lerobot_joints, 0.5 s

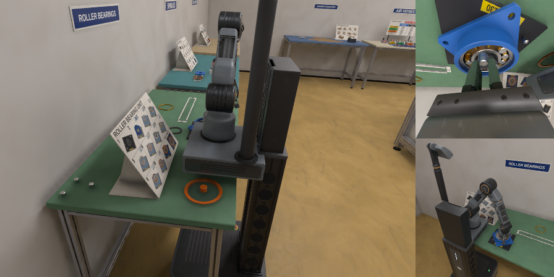R joints 92 27 131 29 36 32, 102 -299 94, 29 17 -94, -50 86 0, 17. Torso joints 585. Base. Camera 12 1005 677, 8 -87 -49, -99 -12 5
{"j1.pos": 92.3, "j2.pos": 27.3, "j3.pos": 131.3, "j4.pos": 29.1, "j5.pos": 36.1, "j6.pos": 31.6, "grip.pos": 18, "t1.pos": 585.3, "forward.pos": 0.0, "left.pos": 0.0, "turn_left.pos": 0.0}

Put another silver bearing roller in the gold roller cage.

{"j1.pos": 92.5, "j2.pos": 30.0, "j3.pos": 130.8, "j4.pos": 30.5, "j5.pos": 34.3, "j6.pos": 29.6, "grip.pos": 8, "t1.pos": 585.3, "forward.pos": 0.0, "left.pos": 0.0, "turn_left.pos": 0.0}
